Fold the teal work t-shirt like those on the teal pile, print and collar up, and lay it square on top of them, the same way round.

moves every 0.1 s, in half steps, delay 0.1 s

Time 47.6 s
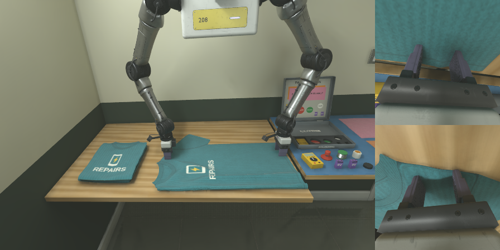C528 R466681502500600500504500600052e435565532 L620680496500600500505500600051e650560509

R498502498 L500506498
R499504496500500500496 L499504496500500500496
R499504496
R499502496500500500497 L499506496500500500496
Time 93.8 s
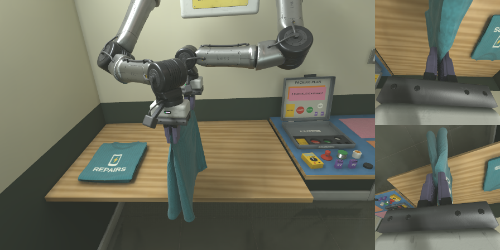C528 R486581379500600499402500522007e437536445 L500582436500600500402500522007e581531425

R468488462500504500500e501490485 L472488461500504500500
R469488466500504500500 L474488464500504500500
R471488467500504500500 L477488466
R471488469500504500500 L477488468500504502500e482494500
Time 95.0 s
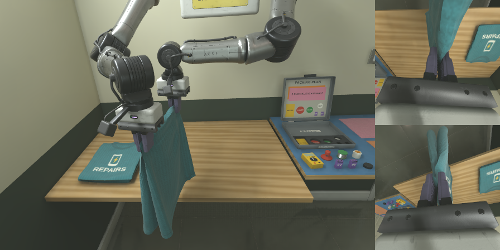C528 R471575362500600500404500528007e437529437 L487576418500600500404500527007e569524422

R500500500
hold
hold
hold
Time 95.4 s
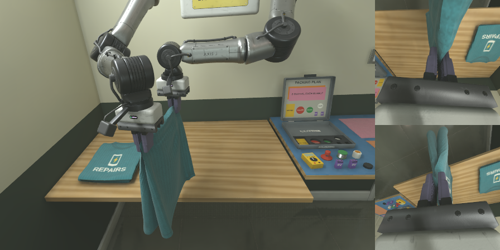C528 R471576362500600500404500528007e437529436 L487576418500600500404500527007e569524422

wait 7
L500498500
R500498500
hold
Re498508498 Le501506496
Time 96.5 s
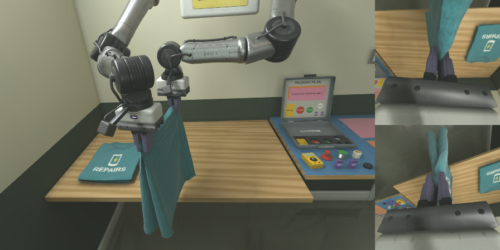C528 R471575362500600500404500528007e437529436 L487576418500600500404500527007e569524422

Re496514499 Le501510494
Re495518497 Le500514492
Re495516497 Le500514492
Re495520495 Le500518492
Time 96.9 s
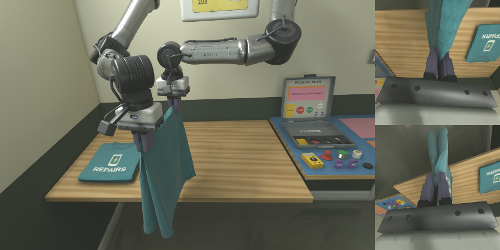C528 R471575362500600500404500528007e436531436 L487576418500600500404500527007e569526421

R500498500e495522495 L500498500e500520492
Re495526495 Le500522490
Re494526493 Le500522490
Re494528493 Le500524490
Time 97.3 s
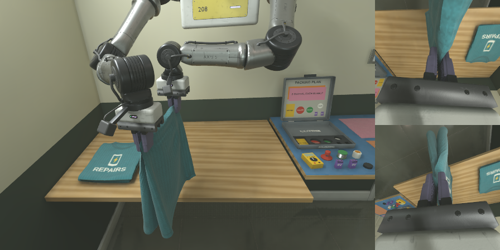C528 R471575362500600500404500528007e435536435 L487576418500600500404500527007e569530419

Re494528491 Le498524490
Re494530491 L500498500e498526490
Re494530491 Le498526490
Re496530491 Le496526491
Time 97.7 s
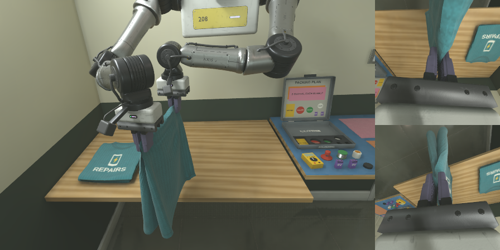C528 R471575362500600500404500528007e433541434 L487576418500600500404500527007e569535417

Re496528491 Le496526491
Re496528491 Le496526491
Re498528490 Le496524491
Re498528490 Le494524491
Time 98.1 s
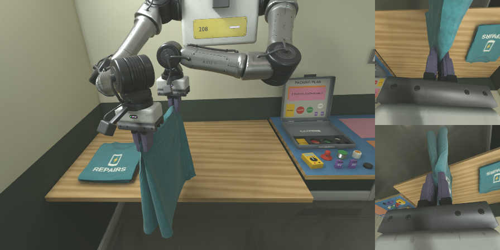C528 R471575362500600500404500528007e432547432 L487576418500600500404500527007e568541415

Re498528488 Le494524491
Re498528488 Le494524491
Re500528488 Le494524491
Re500528488 Le494524493
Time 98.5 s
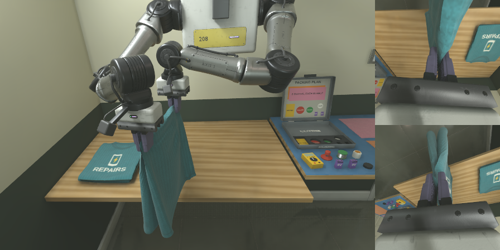C528 R471575362500600500404500528007e432553430 L487576418500600500404500527007e567546413

Re502528487 Le493524493
Re500524488 L500502500e493524493
Re496518489 Le494520493
Re492510489 Le495516495
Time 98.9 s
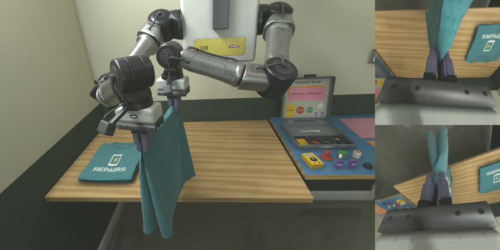C528 R471575362500600500404500528007e432559428 L487576418500600500404500527007e566551412

Re490504492 Le495512497
R500502498e493502493 Le495510497
Re495502495
hold
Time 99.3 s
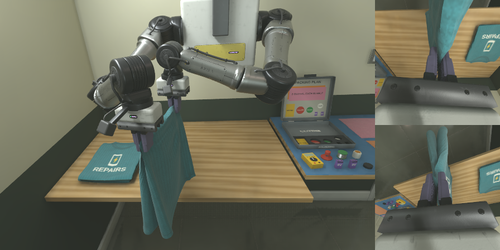C528 R471575362500600500404500528007e430560426 L487576418500600500404500527007e565554411

R500500500
hold
hold
hold
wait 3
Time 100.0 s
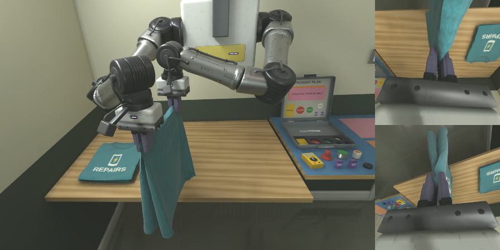C528 R471575362500600500404500528007e430560426 L487576418500600500404500527007e565554410

R507500494 L505502495
R514502489500500500500e502488489 L510502490e514490489
R521502483e503476483 L517502482e522484485
R522502479500498500500e505472483 L520502480500498500500e527480484
R528502476e512470479 L524504477e531476483
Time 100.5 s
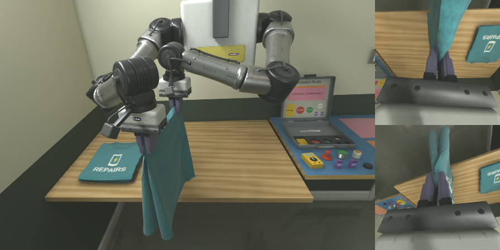C528 R473576360500600500404500527007e430558424 L489576416500600500404500527007e567553409

R531504473500498500500e516470478 L526506476502498500500e535470481
R533504473500498500500e520468476 L529504474500498500500e537464480
R535504470500498500500e523468475 L529504472500496500500e537464482
R537504470500498500500e528470476 L531504471e536478487
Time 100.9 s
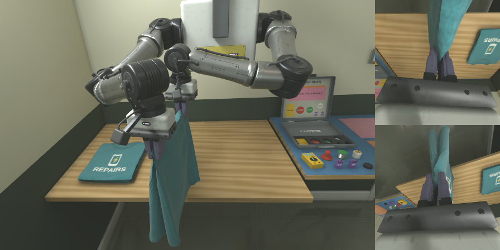C528 R480577355500600500403500525007e434552419 L494577412500600500403500525007e574547405

R534504469498498500500e532478477 L531504471500498500500e533492493
R533504471498496500500 L527504472500498500500e530500496
R531504473 L525504474500496500500e526500497
R530504476500498500500 L524504477
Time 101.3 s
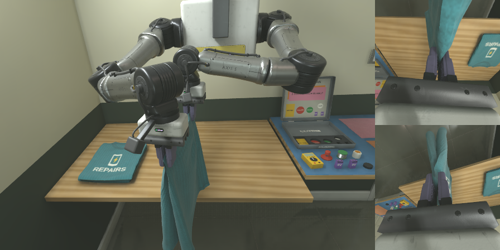C528 R487577349500600500403500523007e440547414 L500578406500600500403500523007e581544403

R528502478 L522504479500498500500
R523502481500498500500 L519504482
R516502487 L514502487
R509502492 L507500493
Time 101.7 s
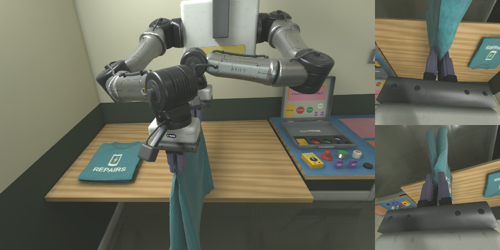C528 R493578344500600500402500522007e447546411 L505579401500600500402500521007e586545403

hold
hold
hold
hold
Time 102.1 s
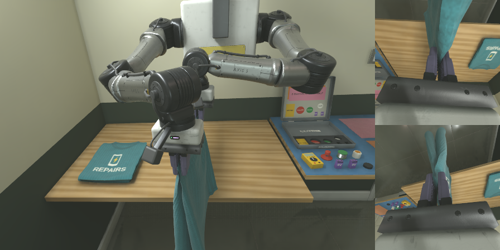C528 R494578343500600500402500521007e449545410 L506579400500600500402500521007e587545403

hold
hold
hold
hold
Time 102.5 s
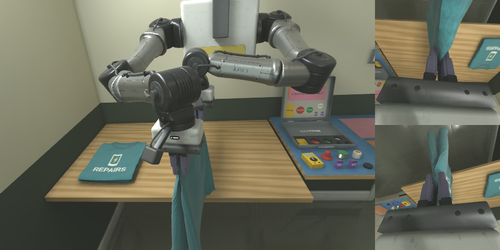C528 R494579343500600500402500521007e449545410 L506579400500600500402500521007e587545403

hold
hold
hold
hold
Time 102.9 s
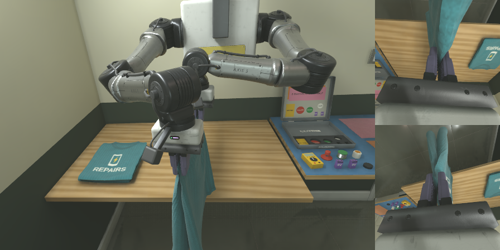C528 R494579343500600500402500521007e449545411 L506579400500600500402500521007e587545403

hold
hold
hold
hold
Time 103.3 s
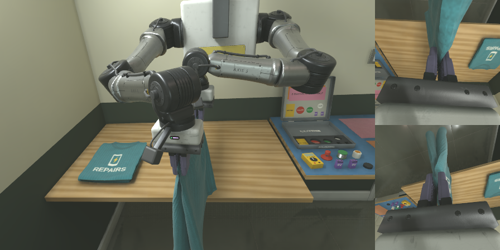C528 R494579343500600500402500521007e449545411 L506579400500600500402500521007e587545403

hold
hold
hold
hold
hold
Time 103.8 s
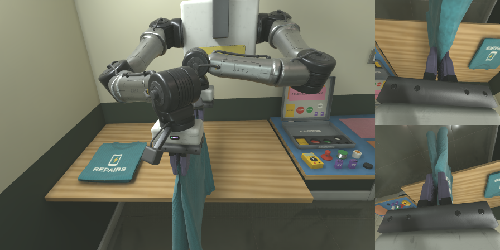C528 R494579343500600500402500521007e449545411 L506579400500600500402500521007e587545403

Re509516502
Re517530505
Re522536506
R500500500500500500500e524534505
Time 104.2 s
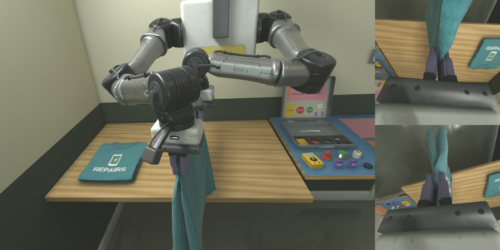C528 R494578343500600500402500521007e451548411 L506579400500600500402500521007e587544403

Re517524505
hold
hold
hold
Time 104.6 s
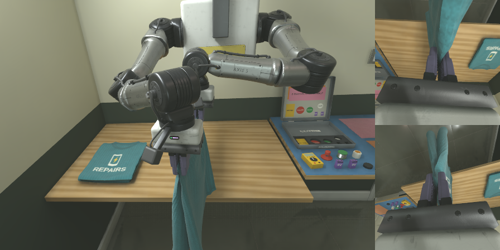C528 R493579343500600500402500521007e454553412 L506579400500600500402500521007e587544403

hold
B500500497
B500500491
L500500500 B500500483
B500500474
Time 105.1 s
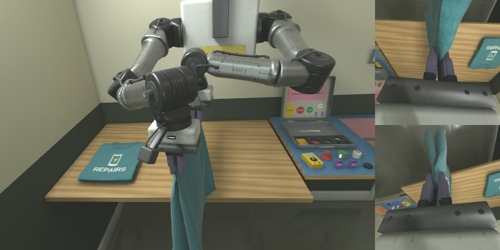C528 R491579344500600500403500523007e453553413 L504579401500600500403500523007e586544402

B500500466
L500500500500500500500 B500500459
B500500453
B500500446
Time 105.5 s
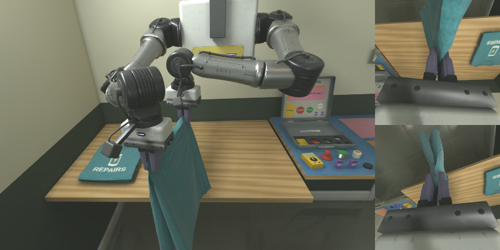C528 R475578349500600500405500532007e445553420 L494579404500600500405500532007e576544398

B500500440
B500500434
B500500429
B500500424
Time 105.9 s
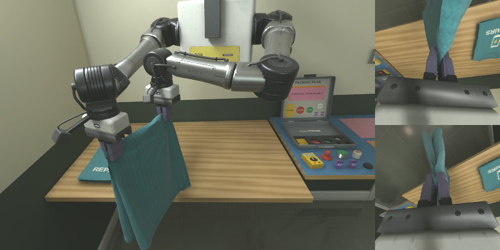C528 R448578362500600500412500548007e432553436 L477579413500600500413500548006e558545393

B500500421
B500500418
B500500415
B500500413
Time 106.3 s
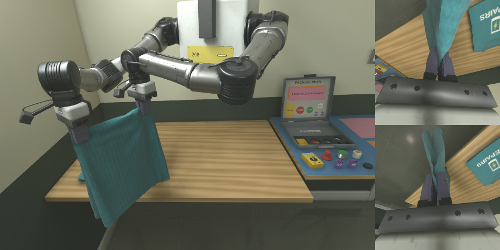C528 R418578385500600500426500567007e419553461 L457579429501600500426500567006e532545390

B500500412
B500500412
B500500412
B500500413
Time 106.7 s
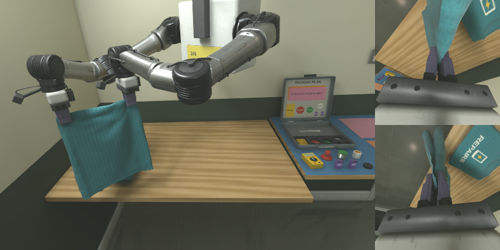C528 R391578418500600500445500584007e412553491 L440579450501600500445500584006e503545394

B500500414
B500500417
B500500420
B500500424
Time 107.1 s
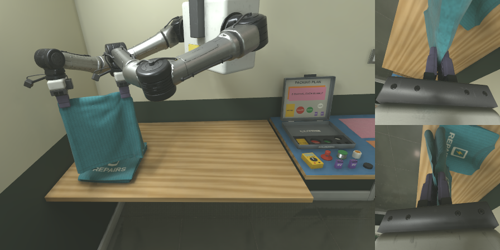C528 R374578456500600500467500594007e412553522 L430579475501600500467500594006e477545405

B500500428
B500500433
B500500439
B500500445
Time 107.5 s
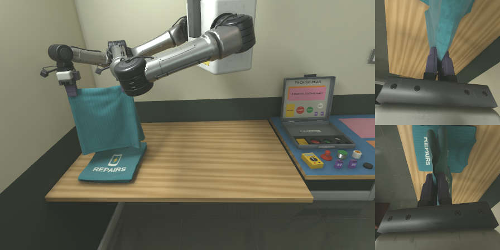C528 R368579489500600500487500599007e418553547 L426579496500600500487500599006e457545420

R500500498 B500500452
B500500459
B500500465
B500500473
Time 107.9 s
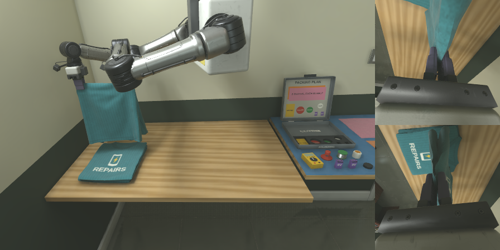C528 R367579511500600500500500600007e425553563 L426579511500600500500500600006e446545431

B500500481
B500500489
hold
hold
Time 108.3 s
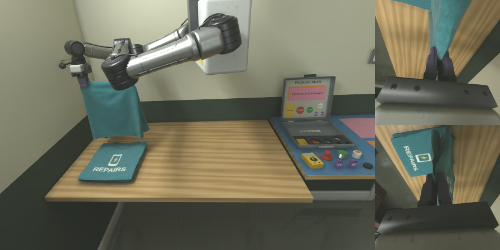C528 R367579519500600500505500600007e429553569 L426579516500600500505500600006e441545437

hold
hold
hold
hold
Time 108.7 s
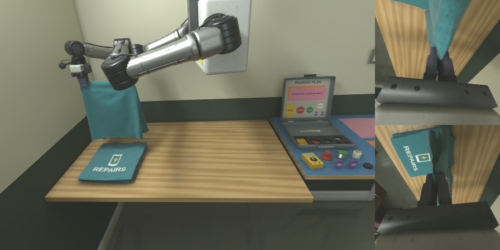C528 R367579519500600500505500600007e429553569 L426579516500600500505500600006e441545437

hold
hold
hold
hold
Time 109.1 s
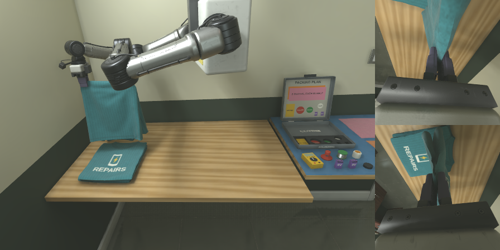C528 R367579519500600500505500600007e429553569 L426579516500600500505500600006e441545437

hold
hold
hold
hold
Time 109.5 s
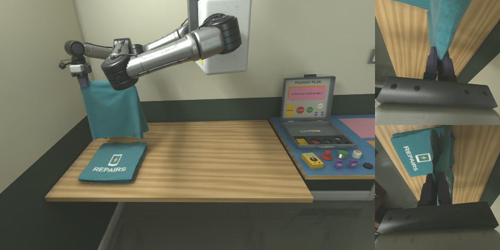C528 R367579519500600500505500600007e429553569 L426579516500600500505500600006e441545437

hold
hold
hold
hold
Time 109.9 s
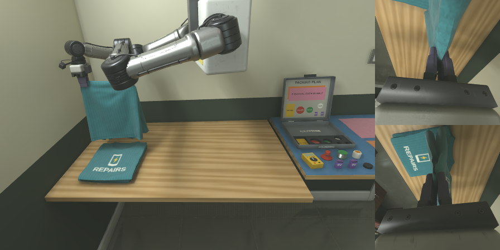C528 R367579519500600500505500600007e429553569 L426579516500600500505500600006e441545437

hold
hold
hold
hold
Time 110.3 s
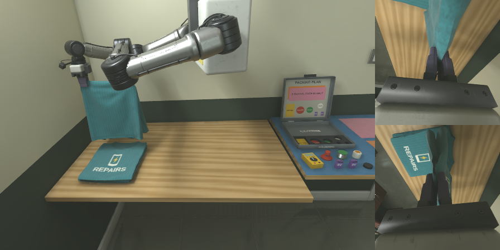C528 R367579519500600500505500600007e429553569 L426579516500600500505500600006e441545437

hold
hold
hold
hold
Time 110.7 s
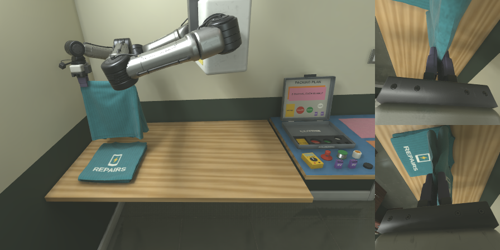C528 R367579519500600500505500600007e429553569 L426579516500600500505500600006e441545437

hold
hold
R500502508 L501502506
R501504516e500496518 L501504514
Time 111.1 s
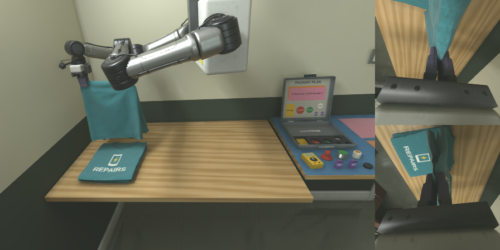C528 R367579519500600500505500600007e429553569 L426579516500600500505500600006e441545437

R503506524500502500500e500494529 L502504522500502500500
R501506526e502496530 L503504526
R502508528500502500500 L504506528
R502508532500504500500 L502508528500502500500
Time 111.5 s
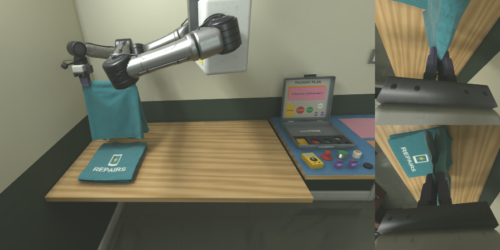C528 R368580524500600500505500600007e429553574 L427580521500600500505500600006e441545441

R503510534 L502508530500504500500
R503508534 L502506530
R502508530500502500500 L504506528500502502500
R502508528 L503506526500502502500
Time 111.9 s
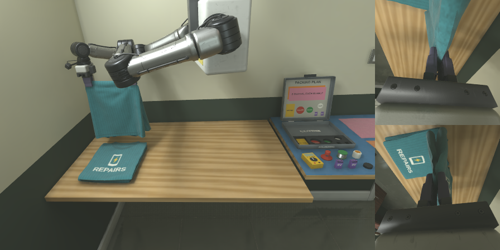C528 R368582531500600500507500600007e431554580 L427582527500600500507500600006e441545446

R501506524500502498500 L502506522
R502504520 L502504518
R500502512500502500500 L500502510500502500500
hold
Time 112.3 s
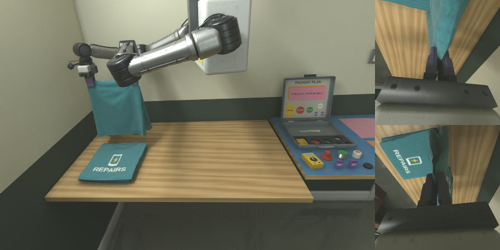C528 R369583536500600500508500600007e432555584 L427583531500600500508500600006e441546451

hold
hold
hold
hold
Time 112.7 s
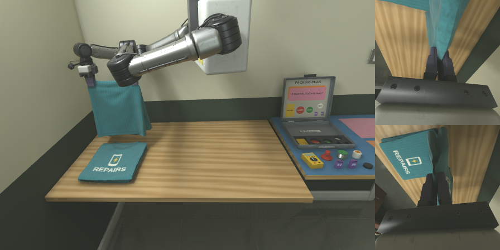C528 R369583536500600500508500600007e432555584 L427583531500600500508500600006e441546451

hold
hold
hold
hold
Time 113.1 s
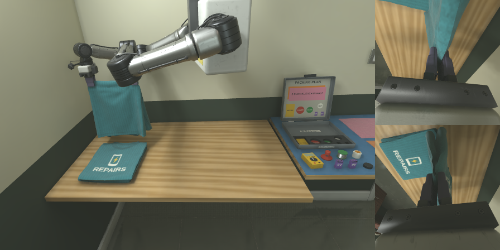C528 R369583536500600500508500600007e432555584 L427583531500600500508500600006e441546451

hold
hold
hold
hold
hold
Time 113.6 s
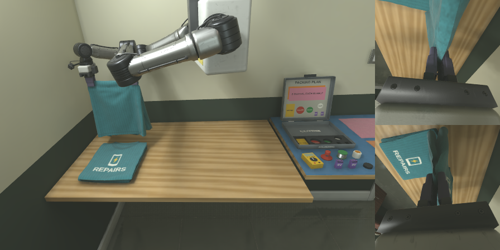C528 R369583536500600500508500600007e432555584 L427583531500600500508500600006e441546451

hold
hold
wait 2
Re500508492
Re504522481
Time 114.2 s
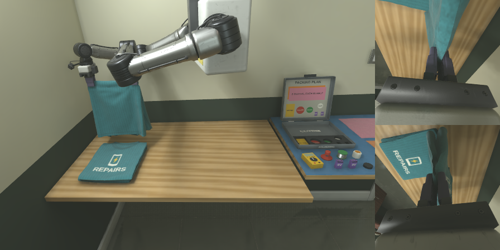C528 R369583536500600500508500600007e432555584 L427583531500600500508500600006e441546451

R500500498e509532472
Re508534468
Re510534467
Re507526472
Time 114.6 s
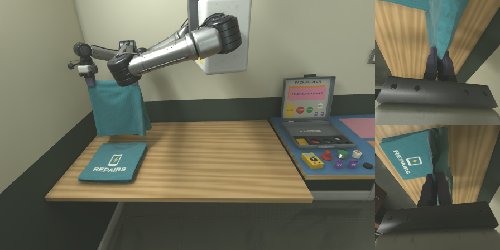C528 R369583536500600499508501600007e433561580 L427583531500600500508500600006e441546451

hold
hold
hold
R501506504 L501506504
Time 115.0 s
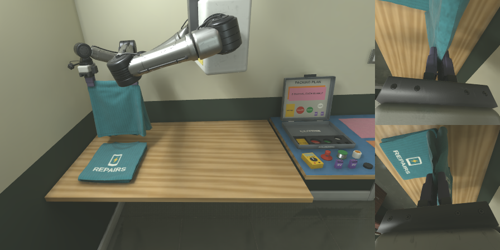C528 R369583536500600500508500600007e434564576 L427583531500600500508500600006e441546451

R502514508e503500514 L502512508
R503520514e504500522 L503520514
R503522516e505500524 L503522516
R504526518e505502525 L503526516
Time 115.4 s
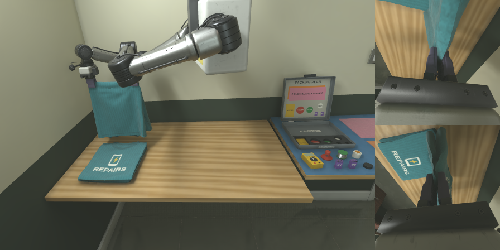C528 R369586537500600500508500600007e435564579 L428585533500600500508500600006e442547453

R504528518e504496530 L504528518
R502526518e504496528 L504528518
R501522516e504498522 L501524516
R502520512e504500518 L500520512
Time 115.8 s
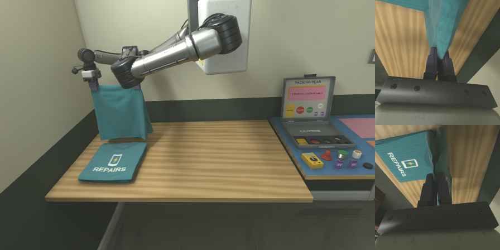C528 R370591541500600500508500600007e436564584 L428591536500600500508500600006e443550456

R502516510e503498516 L502516512
R500510508e502498510
L500502502
hold
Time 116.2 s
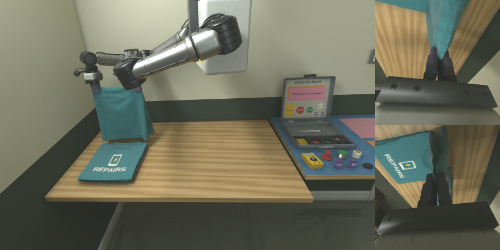C528 R370595543500600500508500600007e437564587 L429595539500600500508500600006e444551458

hold
L500500500
hold
hold
